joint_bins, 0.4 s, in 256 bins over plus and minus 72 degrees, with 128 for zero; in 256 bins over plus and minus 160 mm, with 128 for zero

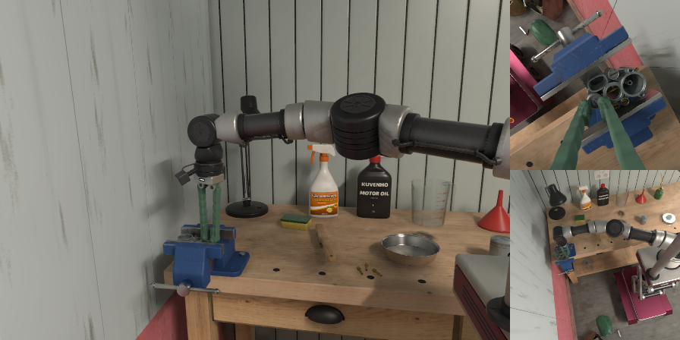R joints -58 80 62 31 -62 82 -73, 285 700 1002, 1 4 -100, 37 93 4, 10. Torso joints 312. Camera -536 391 1356, 95 22 -22, 22 -98 -3

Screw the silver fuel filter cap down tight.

129 126 124 131 131 126 152 28 124
